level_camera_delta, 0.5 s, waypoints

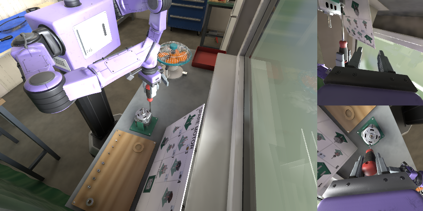R -36 525 530, -1 100 0, -69 0 73, 33. L 23 581 643, 43 6 -90, 90 1 44, 46. Base. Camera 755, 1 76 65, 100 -1 0

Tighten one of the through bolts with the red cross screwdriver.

R497500501501351499467 L500500500501500499500 B500500500
